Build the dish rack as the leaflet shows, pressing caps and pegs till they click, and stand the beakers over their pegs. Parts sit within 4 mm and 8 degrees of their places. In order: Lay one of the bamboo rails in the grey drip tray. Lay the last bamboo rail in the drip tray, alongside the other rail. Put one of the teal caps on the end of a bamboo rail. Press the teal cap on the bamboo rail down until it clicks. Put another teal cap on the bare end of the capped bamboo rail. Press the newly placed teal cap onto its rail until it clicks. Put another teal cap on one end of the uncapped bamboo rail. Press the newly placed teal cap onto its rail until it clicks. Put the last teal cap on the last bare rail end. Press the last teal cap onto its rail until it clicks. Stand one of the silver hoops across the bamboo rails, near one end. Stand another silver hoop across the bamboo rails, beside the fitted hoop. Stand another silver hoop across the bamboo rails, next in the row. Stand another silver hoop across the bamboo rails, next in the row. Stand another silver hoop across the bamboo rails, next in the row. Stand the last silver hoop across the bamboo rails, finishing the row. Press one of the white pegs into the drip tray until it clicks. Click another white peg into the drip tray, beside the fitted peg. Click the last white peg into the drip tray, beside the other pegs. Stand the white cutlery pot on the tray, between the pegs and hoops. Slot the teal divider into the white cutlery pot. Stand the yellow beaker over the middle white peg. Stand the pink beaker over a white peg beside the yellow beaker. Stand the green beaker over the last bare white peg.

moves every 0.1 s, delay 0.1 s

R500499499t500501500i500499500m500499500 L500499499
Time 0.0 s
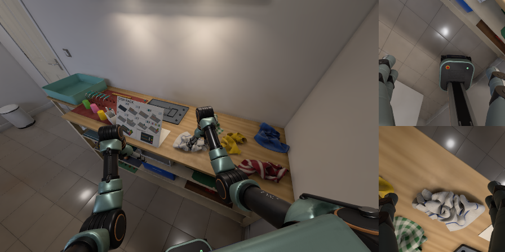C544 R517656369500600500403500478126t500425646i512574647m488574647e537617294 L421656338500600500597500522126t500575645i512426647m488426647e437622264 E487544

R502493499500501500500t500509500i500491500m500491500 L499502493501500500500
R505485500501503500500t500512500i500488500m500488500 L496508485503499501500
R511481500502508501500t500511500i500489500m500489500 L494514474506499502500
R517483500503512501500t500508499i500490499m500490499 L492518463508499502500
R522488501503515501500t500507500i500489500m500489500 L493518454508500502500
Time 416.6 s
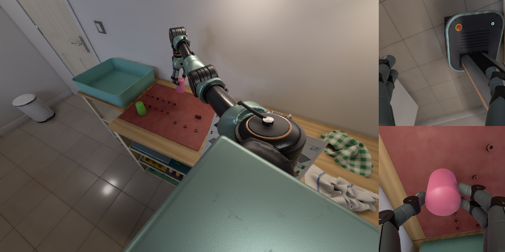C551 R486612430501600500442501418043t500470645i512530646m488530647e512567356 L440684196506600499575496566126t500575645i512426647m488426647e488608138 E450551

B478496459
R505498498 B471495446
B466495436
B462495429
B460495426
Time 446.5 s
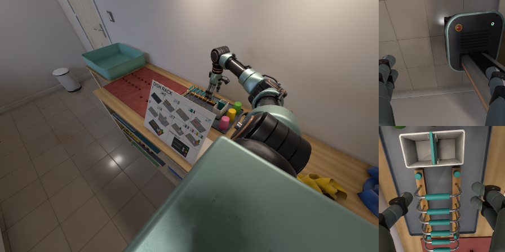C551 R537628419500600500436500423086t500448646i512550647m488551647e568576347 L438684196506600500575496566126t500575645i512426647m488426647e485608139 E450551

hold
hold
hold
hold
hold
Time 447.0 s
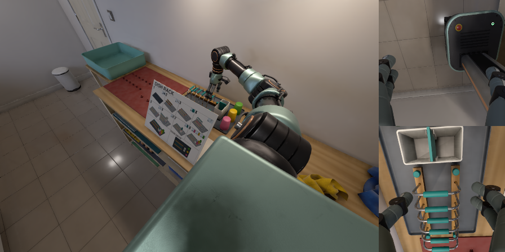C551 R538628419500600500436500423086t500448646i512550647m488551647e570576347 L439684196506600499575496566126t500575645i512426647m488426647e487608139 E450551

hold
R496498499
R494499499500499500500
R495504499
R498507499
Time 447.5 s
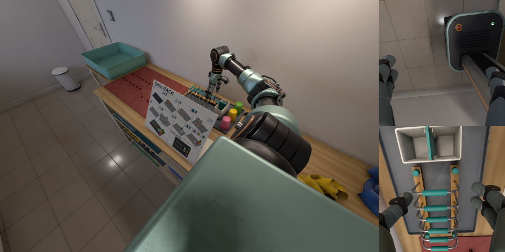C551 R536628419500600500437500422086t500448646i512550647m488551647e569577347 L439684196506600499575496566126t500575645i512426647m488426647e487608139 E450551

R500505499
hold
R500499498
hold
R499499499
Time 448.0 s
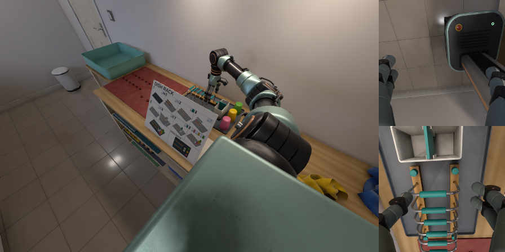C551 R536631419500600500437500422086t500448646i512550647m488551647e569579347 L439684196506600499575496566126t500575645i512426647m488426647e487608139 E450551

R495501503
R491504506
R489506508
R490507507
R494507503
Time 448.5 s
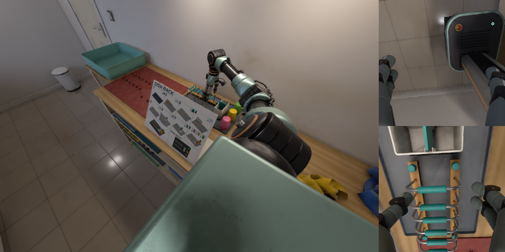C551 R533633421500600500437500422086t500448646i512551647m488551647e562583348 L439684196506600499575496566126t500575645i512426647m488426647e487608139 E450551

R498507499
R501506498
R502505498
R502502497
R502499496
